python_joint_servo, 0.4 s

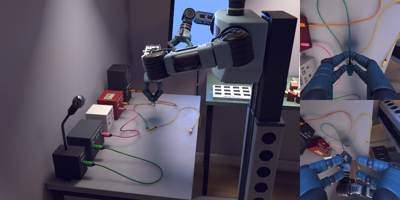R joints 106 130 -100 137 119 -82 -153, 270 -326 284, 20 58 -79, -95 33 0, 23, tips 19 -20 109, 19 20 109, -19 20 109, -19 -20 109. L joints 75 -3 -93 82 76 -85 85, 383 -111 135, 0 -1 -100, -100 2 0, 0, tips 19 4 132, 19 -7 132, -19 -13 131, -19 13 131. Torso joints 752. Base. Camera 240 1222 717, 11 -91 -41, -99 -11 -2
right.servo_j([1.854, 2.269, -1.742, 2.396, 2.069, -1.428, -2.666])
right.gripper.move(0.023)
right.move_thumb(0.019, -0.020, 0.109)
right.move_index(0.019, 0.020, 0.109)
right.move_middle(-0.019, 0.020, 0.109)
right.move_ring(-0.019, -0.020, 0.109)
left.servo_j([1.310, -0.053, -1.631, 1.427, 1.318, -1.478, 1.483])
left.gripper.move(0.000)
left.move_thumb(0.019, 0.004, 0.132)
left.move_index(0.019, -0.007, 0.132)
left.move_middle(-0.019, -0.013, 0.131)
left.move_ring(-0.019, 0.013, 0.131)
torso.move(0.752)
base.move(0.000, 0.000, 0.000)

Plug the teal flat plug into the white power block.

right.move_middle(-0.019, 0.021, 0.108)
left.servo_j([1.388, 0.150, -1.659, 1.486, 1.416, -1.439, 0.223])
left.move_thumb(0.019, -0.022, 0.114)
left.move_index(0.019, 0.031, 0.103)
left.move_middle(-0.019, 0.022, 0.108)
left.move_ring(-0.019, -0.024, 0.107)
